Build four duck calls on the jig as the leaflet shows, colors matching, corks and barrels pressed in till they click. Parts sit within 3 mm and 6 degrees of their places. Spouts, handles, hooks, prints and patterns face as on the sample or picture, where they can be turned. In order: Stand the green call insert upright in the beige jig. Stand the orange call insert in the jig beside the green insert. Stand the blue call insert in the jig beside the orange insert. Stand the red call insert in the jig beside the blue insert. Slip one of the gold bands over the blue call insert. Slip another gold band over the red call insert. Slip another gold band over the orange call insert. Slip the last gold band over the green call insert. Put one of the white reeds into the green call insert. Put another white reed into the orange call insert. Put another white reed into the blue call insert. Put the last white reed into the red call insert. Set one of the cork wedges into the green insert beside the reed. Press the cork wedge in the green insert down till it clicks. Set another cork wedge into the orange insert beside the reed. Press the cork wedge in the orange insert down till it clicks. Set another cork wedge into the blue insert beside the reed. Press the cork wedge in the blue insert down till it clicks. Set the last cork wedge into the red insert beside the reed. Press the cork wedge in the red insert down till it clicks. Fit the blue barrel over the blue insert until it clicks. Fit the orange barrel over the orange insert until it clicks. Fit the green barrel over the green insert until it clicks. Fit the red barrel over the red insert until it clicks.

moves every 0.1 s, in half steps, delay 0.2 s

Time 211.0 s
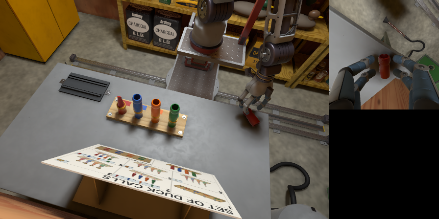C558 R599667361506598483593500538040t518472646i518528646m482529646r482472647e577528425

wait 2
R500520500500498500500
R500538500500496500500
R500542500
R501532501
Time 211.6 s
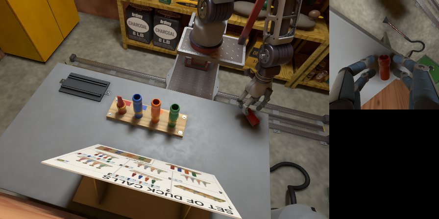C558 R599670361507598484592500539040t518472646i518528646m482529646r482472647e578529423

R500520500
R500508500
hold
Rt500502500i500499500m500499500r500502500
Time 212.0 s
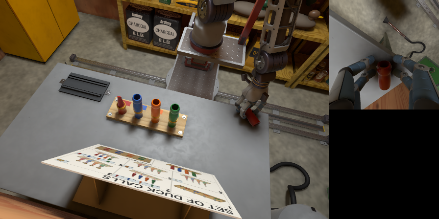C558 R599676362507598484592500539040t518472646i518528646m482529646r482472647e579532418

Rt500505500i500496500m500496500r500505500
hold
Rt500505500i500496500m500496500r500505500
Rt500505500i500496500m500496500r500505500
Ri500496500m500496500
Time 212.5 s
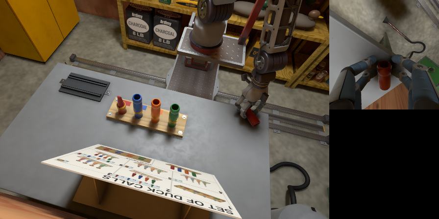C558 R599676362507598484592500539032t518476646i518525646m482525646r482476647e579532417

Rt500501500i500499500m500499500r500502500
Rt500502499i500496499m500494499r500507498
Rt500506498i500491497m500489497r500512496
Rt500507497i500489496m500486496r500514495
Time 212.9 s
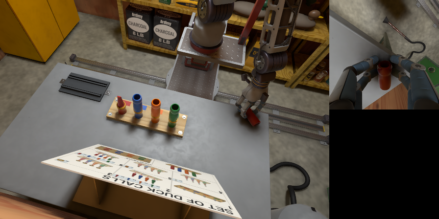C558 R599676362507598484592500539025t518480646i518521646m482525647r482477647e579532417

Rm500487496
Ri500496499
Ri500499500
R500496500
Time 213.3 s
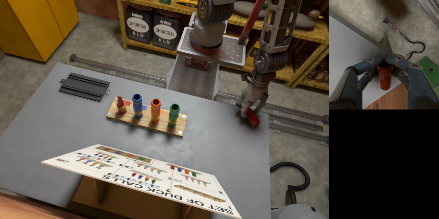C558 R599676362507598484592500539008t518487643i518511642m482524647r482479646e579532417

R500484500
R499466499
R492434500501504499500
R482406500502510496500
R465392499503520492500
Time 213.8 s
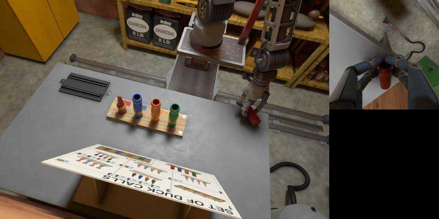C558 R599673362507598484592500539007t518488643i518511643m482524647r482479646e579530420

R446394497506530489500
R424404496508540485500
R407420495511550482500
R393440494515558478500
